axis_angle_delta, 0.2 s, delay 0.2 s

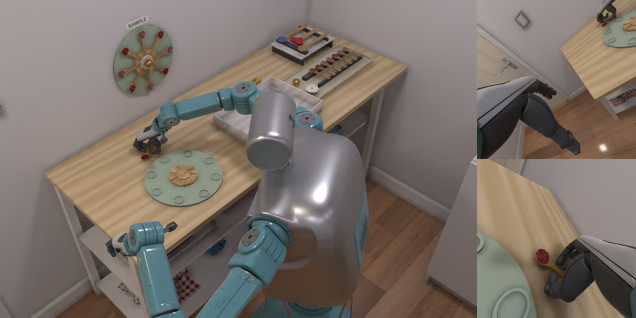R 717 -267 796, 0 0 -100, 100 9 0, 11, tips 17 29 107, 18 66 107, 6 43 74. L 456 305 972, 0 0 -100, -97 26 0, 96, tips 15 12 123, 21 -106 124, 4 -106 125. Base. Camera -111 979 2120, 25 -68 -68, -94 -33 -2

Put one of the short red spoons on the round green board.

right position: 0.0 0.0 -0.1; gripper: 0.4; thumb: 0.0 0.5 0.0; index: 0.0 -0.5 0.1; middle: 0.0 0.0 0.0
left position: 0.0 0.0 0.0
